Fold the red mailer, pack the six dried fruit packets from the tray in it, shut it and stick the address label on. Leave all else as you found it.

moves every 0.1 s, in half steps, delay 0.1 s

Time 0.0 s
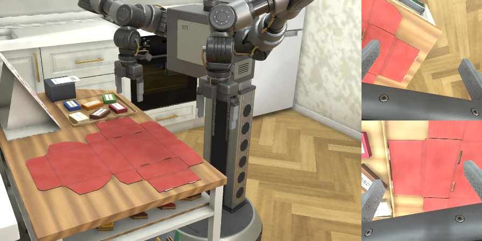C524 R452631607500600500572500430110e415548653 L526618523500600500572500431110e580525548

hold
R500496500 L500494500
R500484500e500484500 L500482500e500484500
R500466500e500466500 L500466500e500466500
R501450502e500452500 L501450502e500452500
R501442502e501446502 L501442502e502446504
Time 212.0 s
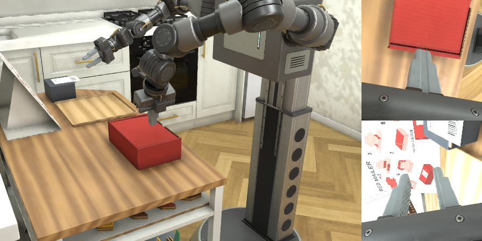C524 R394621686428537441526593527032e491564755 L478622528490592539588490547000e545530494

R481502542488514504500
R492500516495506502500
hold
hold
hold
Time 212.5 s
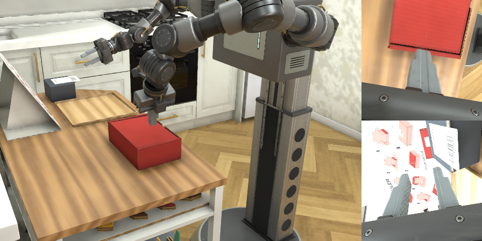C524 R389622696422530445526596514032e489562755 L478622528490592539588490547000e545530494

hold
R494534498500498500500
R487564495500496500500
R480578491
R477566488500496500500
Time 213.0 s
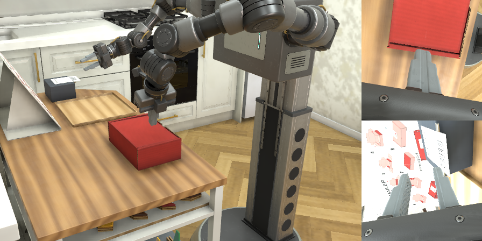C524 R388629695423529444526596515032e484563752 L478621528490592539588490547000e545530494

R473546482e442520454
R472528477e463522466
R476516479e480520478
R480510484
R488504492
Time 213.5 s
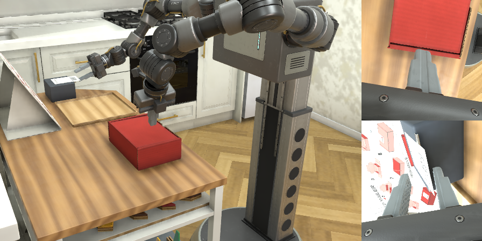C524 R381638691424529443525596515032e471568742 L478621528490592539588490547000e545530494

R493500495
hold
R502500501500500500468
R502500501
hold
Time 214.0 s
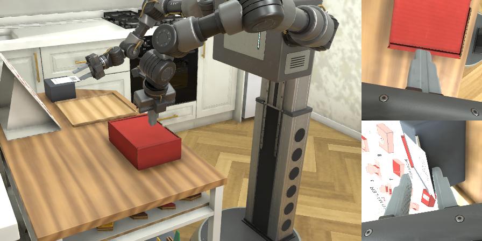C524 R380639690423529443525596515022e470568741 L478622528490592539588490547000e545530494

hold
hold
hold
hold
hold
R498484499
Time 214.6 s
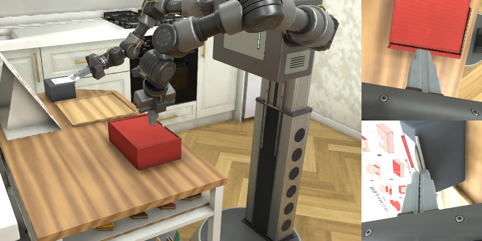C524 R380639690423529443525596515000e470569741 L478622528490592539588490547000e545530494

R495468496
R489446494
R486434491
R493418483501500498500
R506410472504500495500
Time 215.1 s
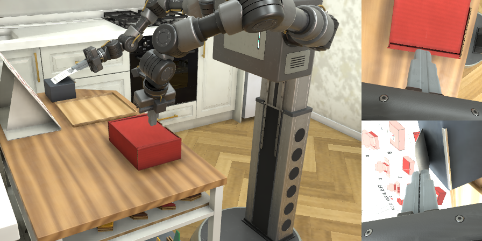C524 R378628689423529443525596515000e473565744 L478622528490592539588490547000e545530494

R524428445507500487500
R538458416510500482500
R545478397514500479500
R546486393514500477500
R548490394512498477500
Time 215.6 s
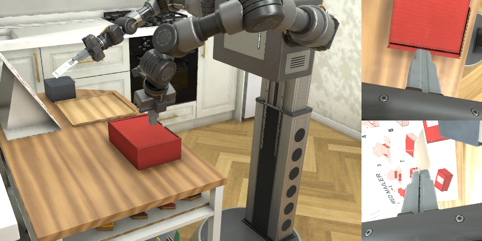C524 R385615671428543446537590522000e479560749 L478622528490592539588490547000e545530494

R550490395512498477500
R552488395514500479500
R551490397514500479500e431492442
R555492399511500481500e430486428
R558492397510500482500e425482418
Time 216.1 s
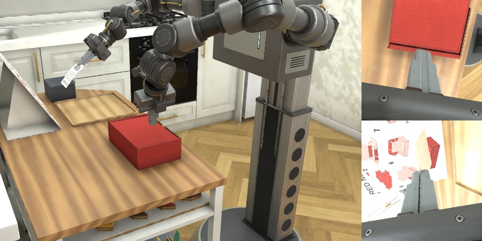C524 R398613646437560451552579531000e467560739 L478621528490592539588490547000e545530494

R560494402509500486500e427476413
R562494403508500488500e429472401
R566498404506500489500
R570500404506500489500
R571502406
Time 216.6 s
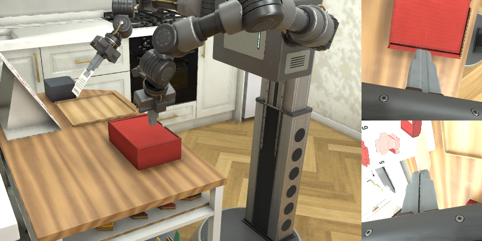C524 R413612622444570455560571536000e450554717 L478622528490592539588490547000e545530494

R573500407504500495500
R576504410e462462355
R578502411501500496500e477436343
R578504411e495414335
R578504411e515402325
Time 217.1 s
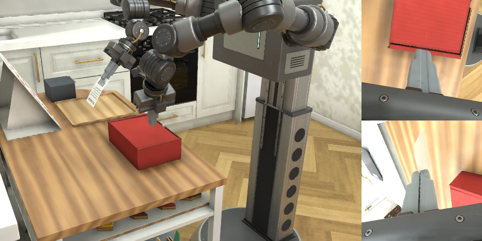C524 R431612599447573456563568537000e439545684 L478622528490592539588490547000e545530494

R578504411503500499500e530418324
R578502411503500497500e547428330
R578502413e557448344
R575504414e568454356
R573506420501500498500e573464373
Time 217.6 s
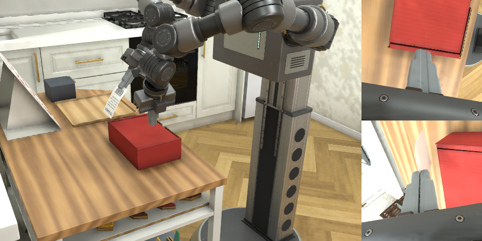C524 R450613577448574457564567538000e447526642 L478622527490592539588490547000e545530494

R567502424501500498500e570474393
R559502434e557490416
R547502446501500498500e542498441
R528502470
hold
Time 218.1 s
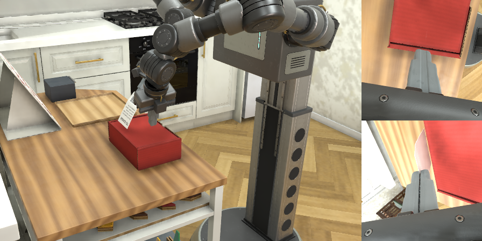C524 R464614561448575458564566538000e463521617 L478622527490592539588490547000e545530494

hold
hold
hold
R501516498
R503534499
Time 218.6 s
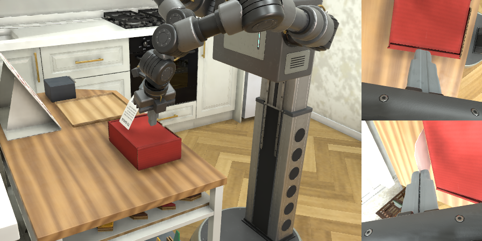C524 R465614560449575458565566538000e464521615 L478622528490592539588490547000e545530494

R513542507
R523540514 L496502505
R529540519 L476506532497500497500
R532544518e530522458 L453512560493500495500
R526548518e537514456 L441516577491500495500
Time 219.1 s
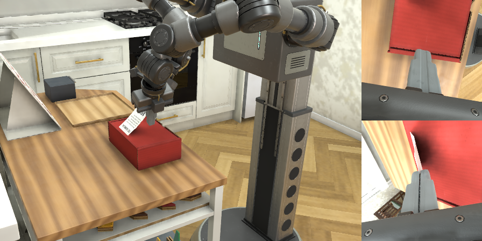C524 R470624563449575458564566539000e465528610 L476622531491592538587489547000e543530495

R518550515e531522460 L438516578489500494500
R513548511e516532472 L445514572491500495500
R509542505e504534482 L449512565491500495500
R506526502 L454514558492500497500
L457516555492500497500
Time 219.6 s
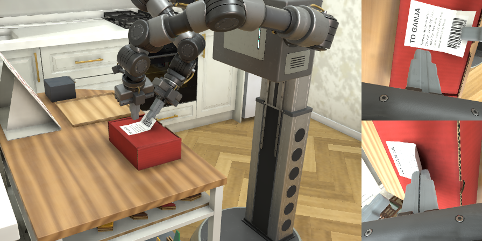C524 R473636565449575458565566538000e471535601 L462626548496595531587488548000e526534514

L467526546494500498500
L477534534496500499500
L489540519
L497542508
L502538501
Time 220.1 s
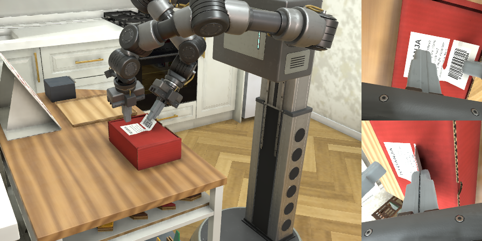C524 R473636565448574458564566538000e472536600 L456634557498596527587488548000e518540528

L502532501
L502526501
R500500500500498500514 L502518501
R500500500500498500511 L500510500
hold
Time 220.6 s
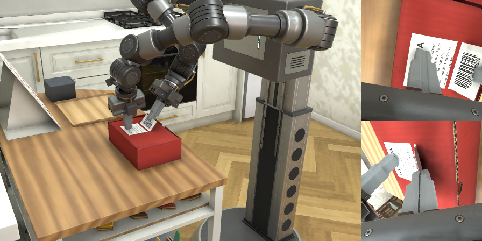C524 R473636565449574457564566538000e472536601 L456640557497596527587489548000e517545528

hold
R501496504501500498500 L500508500
R505476523504500495500
R502454547505500491507
R479452565509500486500 L500508500498500499500
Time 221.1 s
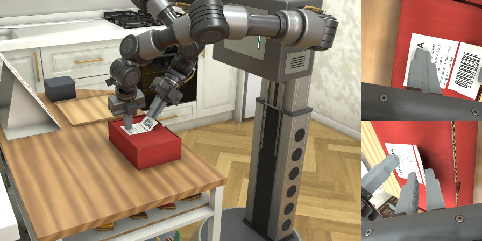C524 R474633568450576458565564540011e471534602 L456640557497596528587489548000e517545528

R449466573511500481509
R429476575512500477500
R425478575512500477505e408482675 L500506500
R424480571514500479500 L500496500
R423478566511500481506 L506488502
